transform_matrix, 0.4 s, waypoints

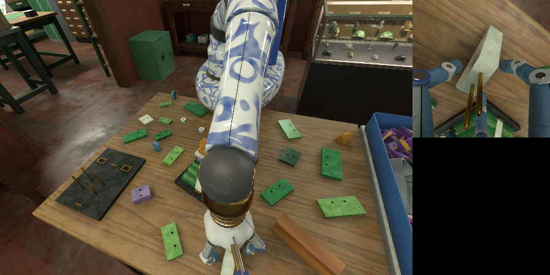R 631 188 854, 0 2 -100, 1 -100 -2, 62, tips 0 -39 147, 33 19 147, -34 20 147. Base. Camera 776 228 1318, -65 -31 -69, -37 93 -7
matrix: 1.000 0.013 0.000 0.631 0.013 -1.000 0.022 0.188 0.000 -0.022 -1.000 0.854; gripper: 0.062; thumb: 0.000 -0.039 0.147; index: 0.033 0.019 0.147; middle: -0.034 0.020 0.147
base: 0.000 0.000 0.000

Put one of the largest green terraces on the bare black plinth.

matrix: 1.000 0.013 0.000 0.628 0.013 -1.000 0.022 0.190 0.000 -0.022 -1.000 0.890; gripper: 0.070; thumb: 0.000 -0.044 0.147; index: 0.039 0.023 0.147; middle: -0.039 0.022 0.147
